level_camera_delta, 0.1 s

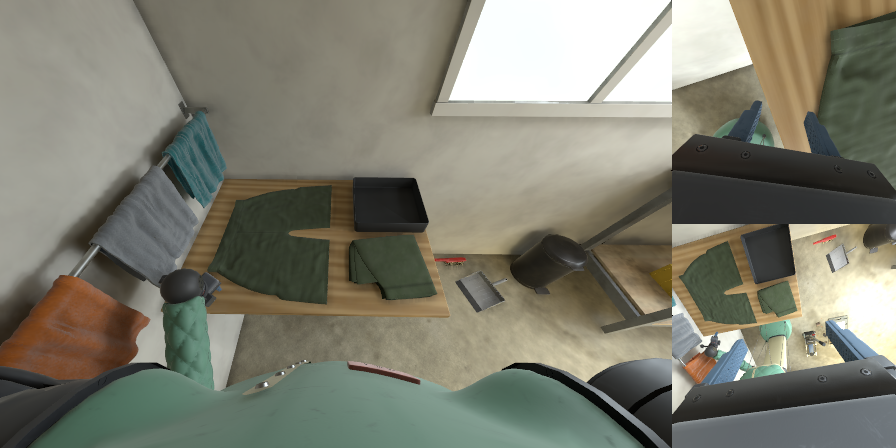R 300 -74 545, 0 100 0, 100 0 0, 110. L -418 729 265, -19 96 21, 52 -9 85, 60. Base. Head 0 52. Camera 1605, 0 79 62, 100 0 0

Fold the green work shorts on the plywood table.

R500500500500500500500 L484499538501483500495 B500500500
